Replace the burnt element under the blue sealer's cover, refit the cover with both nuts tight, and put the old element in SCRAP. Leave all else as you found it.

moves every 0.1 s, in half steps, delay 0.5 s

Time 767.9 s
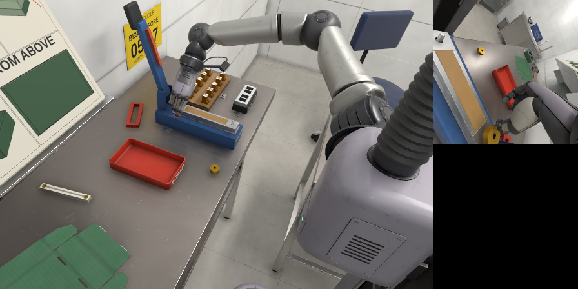C544 R489641429480598504479500402014t503522602i513562606m505536562r492534555e569579435

R486514476t495460501
R511514472t499467499
R533504473t504488498
R547498491t505502500
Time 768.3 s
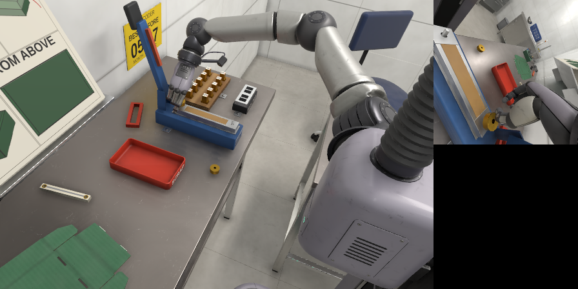C544 R485640432480598504478500402006t517530601i513562606m505536562r492534555e564579434

R551496517t507512501
R534494537500512500500t511518501
R508492552500526500500t509517501
R489494550500530500500t502513501
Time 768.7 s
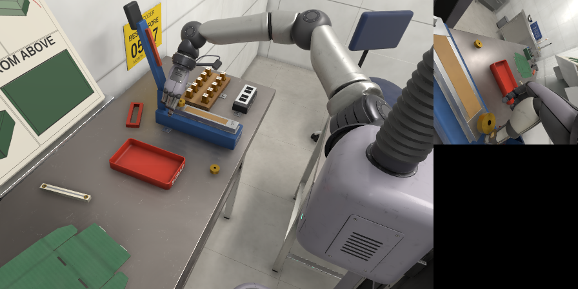C544 R484642430480598505477500403045t509492602i513562606m505536562r492534555e563579434

R486496536500522500500t498510502
Rt497507501
hold
Rt499502500
